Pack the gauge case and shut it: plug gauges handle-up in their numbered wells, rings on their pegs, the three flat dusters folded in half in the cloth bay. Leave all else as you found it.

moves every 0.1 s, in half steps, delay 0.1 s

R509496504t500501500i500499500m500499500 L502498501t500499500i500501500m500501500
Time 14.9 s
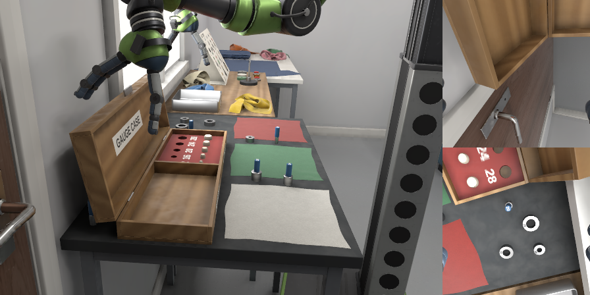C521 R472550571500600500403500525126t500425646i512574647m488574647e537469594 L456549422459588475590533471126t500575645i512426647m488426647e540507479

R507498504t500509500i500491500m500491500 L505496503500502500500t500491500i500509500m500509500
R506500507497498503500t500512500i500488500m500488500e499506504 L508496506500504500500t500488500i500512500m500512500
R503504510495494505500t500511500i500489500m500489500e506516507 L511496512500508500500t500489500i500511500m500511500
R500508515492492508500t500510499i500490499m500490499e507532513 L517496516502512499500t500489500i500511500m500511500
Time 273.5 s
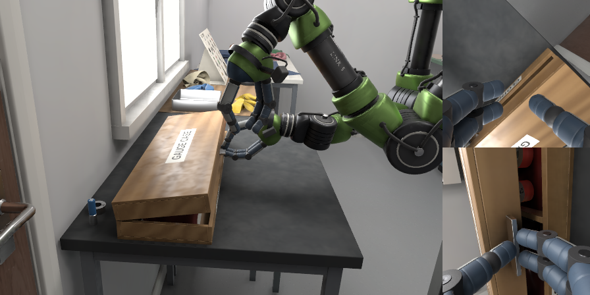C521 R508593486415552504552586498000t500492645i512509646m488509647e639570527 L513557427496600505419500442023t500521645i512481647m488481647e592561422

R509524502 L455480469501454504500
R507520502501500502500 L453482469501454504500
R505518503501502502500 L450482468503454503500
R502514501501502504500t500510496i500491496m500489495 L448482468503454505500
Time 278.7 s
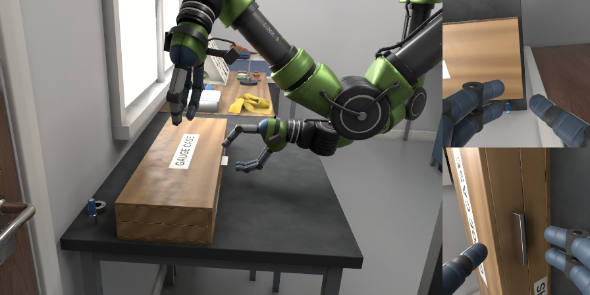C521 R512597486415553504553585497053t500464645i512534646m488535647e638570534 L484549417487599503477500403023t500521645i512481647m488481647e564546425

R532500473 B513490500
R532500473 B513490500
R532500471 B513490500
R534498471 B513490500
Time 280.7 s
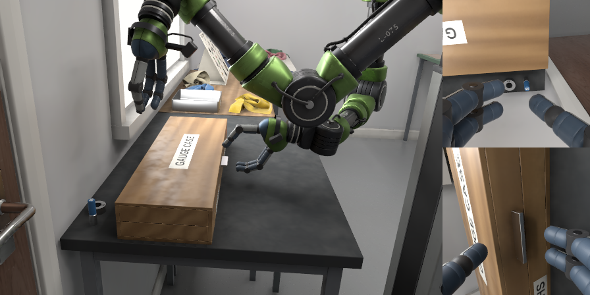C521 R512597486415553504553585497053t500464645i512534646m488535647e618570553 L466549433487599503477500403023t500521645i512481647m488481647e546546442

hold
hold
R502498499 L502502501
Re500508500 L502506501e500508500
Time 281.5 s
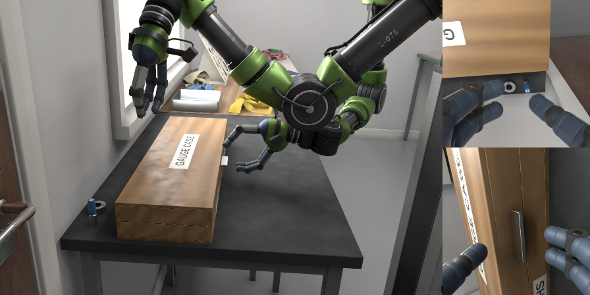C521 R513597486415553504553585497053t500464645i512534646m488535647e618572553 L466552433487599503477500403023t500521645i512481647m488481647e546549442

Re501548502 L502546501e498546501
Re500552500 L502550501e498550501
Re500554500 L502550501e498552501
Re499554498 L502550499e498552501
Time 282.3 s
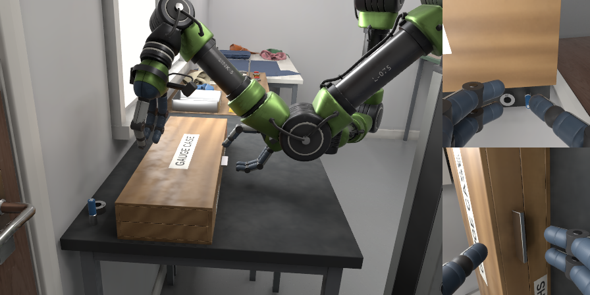C521 R512597486415553504553585497053t500464645i512534646m488535647e618587554 L466568433487599503477500403023t500521645i512481647m488481647e546564441

L502522501e500522500
Le500514500
hold
R502500501
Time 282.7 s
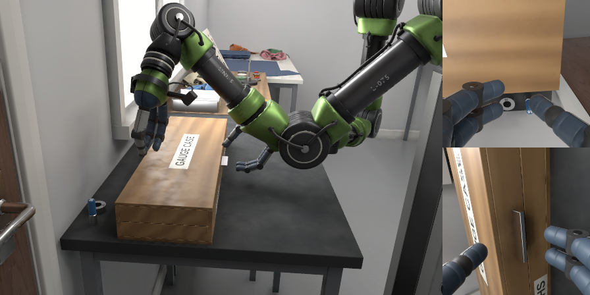C521 R512597486415553504553585497053t500464645i512534646m488535647e618592554 L466571433487599503477500403023t500521645i512481647m488481647e546568442

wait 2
L496502499t500503501i500496500m500496500
L489504499500498500500
L479508497499496498500t500503500
L470510497499492498500
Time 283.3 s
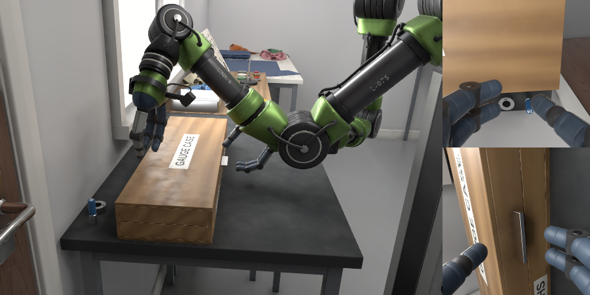C521 R512597486415553504553585497053t500464645i512534646m488535647e618592554 L465572432487599503477500403028t500523646i512478647m488478647e545568441

L462514496499490498500
L453514494499490498500
L445518494499488498500
L438518493499488498500
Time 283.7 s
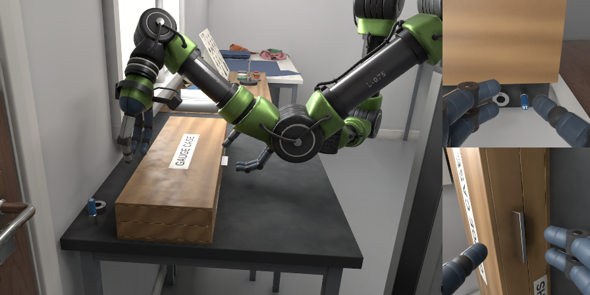C521 R512597486415553504553585497053t500464645i512534646m488535647e618592554 L458574432489599502483500402030t500524645i512477647m488477647e542565441

L436522492499488498500
L436522492499488498500
L442522492499486498500
L448522493499486498500
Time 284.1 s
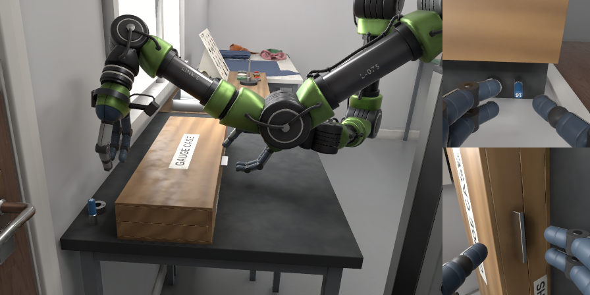C521 R512597486415553504553585497053t500464645i512534646m488535647e618592554 L448578430491600501489500401030t500524645i512477647m488477647e535558441

L459526494
L466530497
L475536498
L481538499
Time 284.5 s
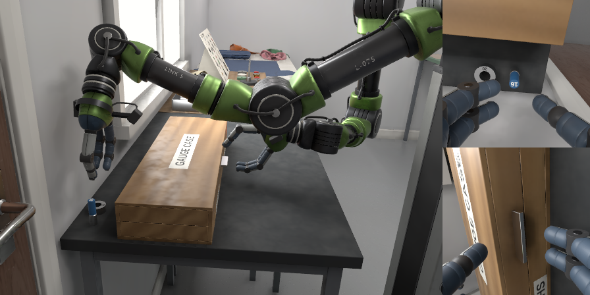C521 R512597486415553504553585497053t500464645i512534646m488535647e618592554 L440583429492600500495500400030t500524645i512477647m488477647e530551441

L487542499
L490542501
L492538500
L494534502
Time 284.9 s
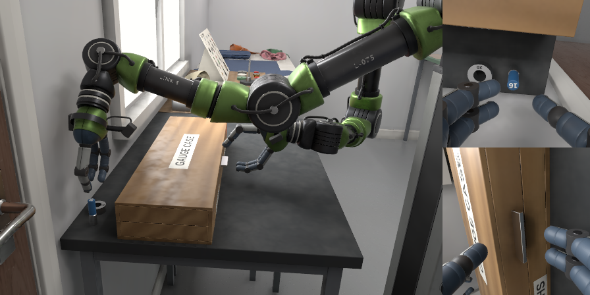C521 R512597486415553504553585497053t500464645i512534646m488535647e618592554 L438590429492600500495500400030t500524645i512477647m488477647e529549441

L498530501
L500528500
L500526500
L500524500
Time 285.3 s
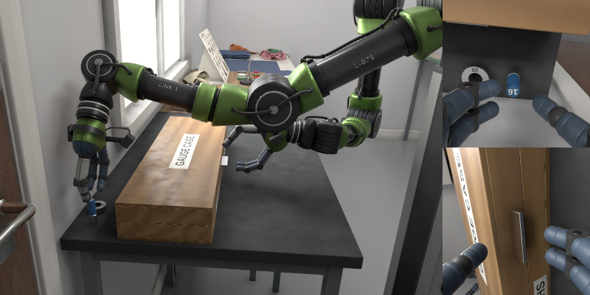C521 R512597486415553504553585497053t500464645i512534646m488535647e618592554 L437595429491600500495500400030t500524645i512477647m488477647e529549441

L502524499
L502524499
L502526501
L502524501
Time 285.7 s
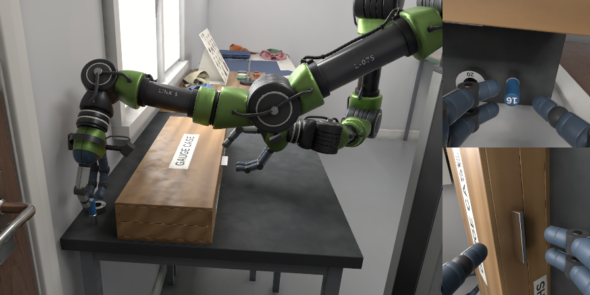C521 R512597486415553504553585497053t500464645i512534646m488535647e618592554 L437599429491600500495500400030t500524645i512477647m488477647e529549440

L502520501
L502516501
L502510499
hold
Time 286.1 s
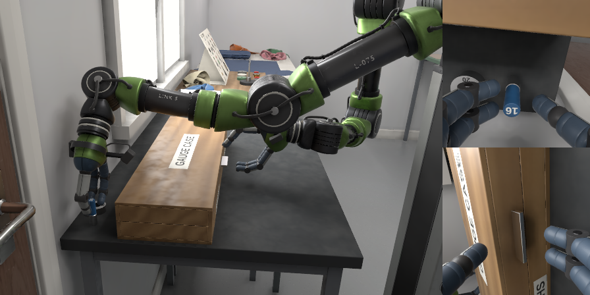C521 R512597486415553504553585497053t500464645i512534646m488535647e618592554 L437603429491600500495500400030t500524645i512477647m488477647e529549441

hold
hold
Lt500496500i500505499m500505499
Lt500495500i500506499m500506499
Li500506500m500506500
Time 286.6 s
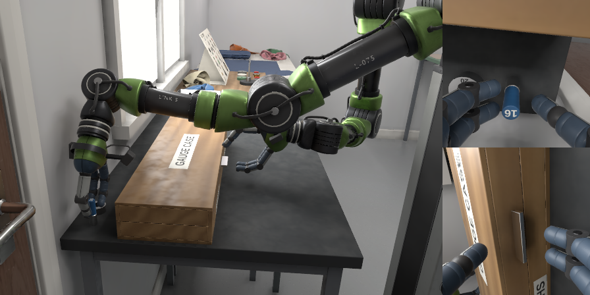C521 R512597486415553504553585497053t500464645i512534646m488535647e618592554 L437604429491600500495500400024t500521645i512480646m488480647e529550440

Lt500495500i500505500m500505500
Lt500495500i500504500m500505500
Lt500495500i500505500m500505500
Lt500495500i500505500m500505500
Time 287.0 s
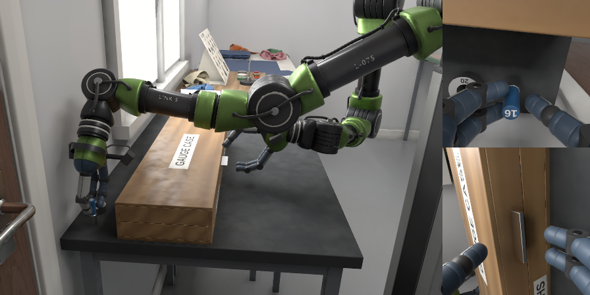C521 R512597486415553504553585497053t500464645i512534646m488535647e618592554 L437604429491600500495500400013t500515645i512485646m488486647e529550440

Lt500495500i500505500m500505500
Lt500495500i500505500m500505500
Lt500501500i500502500m500501500
Lt500495498i500504498m500504498
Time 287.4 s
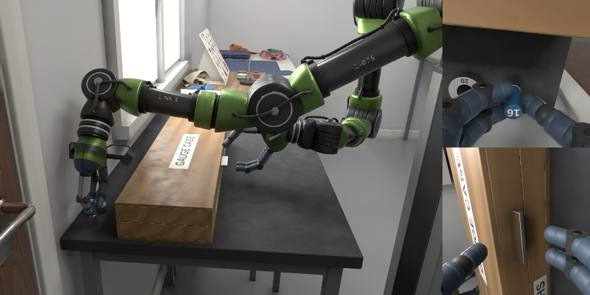C521 R512597486415553504553585497053t500464645i512534646m488535647e618592554 L437603429491600500495500400006t500512646i512489647m488489647e529550440

Lt500489495i500508496m500509496
Lt500484493i500510495m500511495
Lt500486493m500511495
Li500510496m500512495
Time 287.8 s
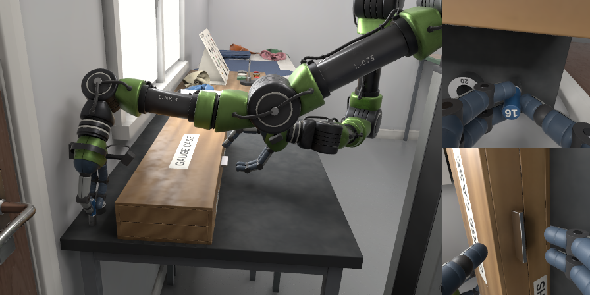C521 R512597486415553504553585497053t500464645i512534646m488535647e618592554 L437604429491600500495500400003t500510645i512491646m488490647e529550440

hold
Lt500488495m500513495
hold
hold
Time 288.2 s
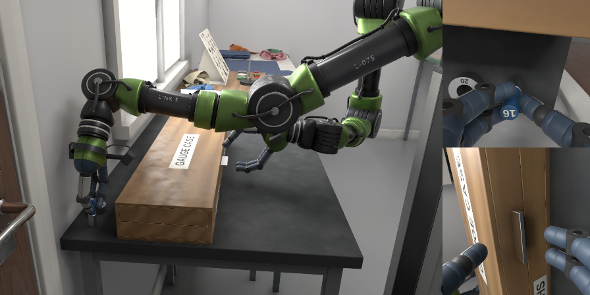C521 R512597486415553504553585497053t500464645i512534646m488535647e618592554 L437604429491600500495500400002t500510644i512491646m488490647e529550440

hold
hold
L504496501
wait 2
L502496501
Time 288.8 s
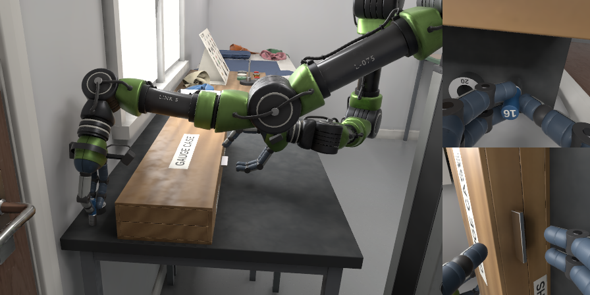C521 R512597486415553504553585497053t500464645i512534646m488535647e618592554 L437603429491600500495500400002t500510644i512491646m488490647e529550440

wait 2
L502490501
L504482501i500508497m500513494
L504472501
L504466501
L506460500
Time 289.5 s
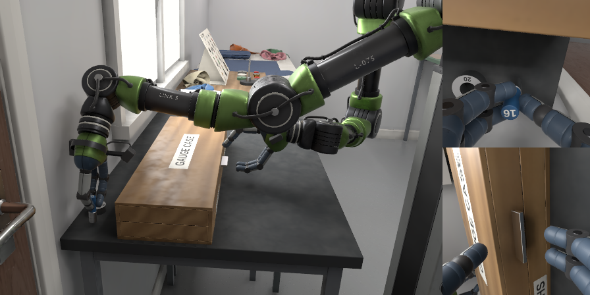C521 R512597486415553504553585497053t500464645i512534646m488535647e618592554 L437601429491600500495500400002t500510644i512491646m488490647e529550441

L506456500
L508456500
L511456501
L513456503500504500500
